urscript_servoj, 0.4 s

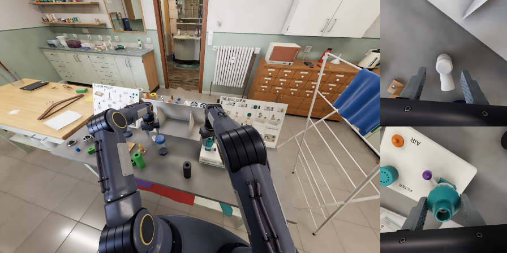R joints -49 62 -41 66 18 69 161, 542 33 136, 1 -1 -100, -57 82 -1, 50. L joints 23 49 6 60 -26 66 19, 578 421 62, 0 0 -100, 48 -88 0, 54. Torso joints 469. Base. Head 14 43. Camera 54 23 708, 71 18 -68, 25 -97 0
servoj([-0.8503, 1.0735, -0.7143, 1.1504, 0.3061, 1.2116, 2.8152]) # right
rq_move(139) # right
servoj([0.4011, 0.8547, 0.1029, 1.0550, -0.4493, 1.1503, 0.3315]) # left
rq_move(129) # left
set_torso([0.469])
set_base([0.000, 0.000, 0.0000])
set_head([0.2490, 0.7512])

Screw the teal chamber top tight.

servoj([-0.8476, 1.0788, -0.7141, 1.1491, 0.3080, 1.2141, 2.8210]) # right
rq_move(161) # right
servoj([0.3893, 0.8642, 0.0821, 1.0451, -0.4413, 1.1490, 0.4062]) # left
set_base([0.000, 0.000, -0.0002])
